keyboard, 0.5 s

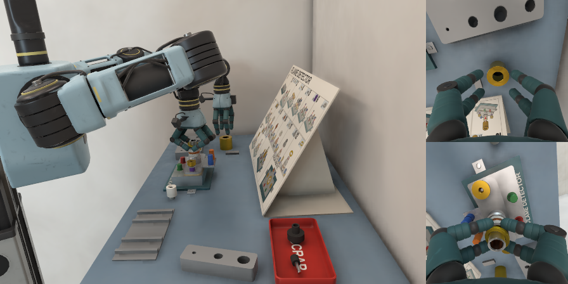R -84 341 964, 0 100 0, -91 0 42, 8, tips 19 -12 108, 19 13 108, -19 13 108, -19 -12 108. L 16 344 1206, 0 100 0, 26 0 97, 44, tips 19 30 131, 19 -30 131, -19 -30 131, -19 30 131. Base. Camera 423, -2 31 95, 100 8 0

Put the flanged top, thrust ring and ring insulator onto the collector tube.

R> z25 thumb 0 -23 8 index 0 27 12 middle 0 28 12 ring 0 -28 12
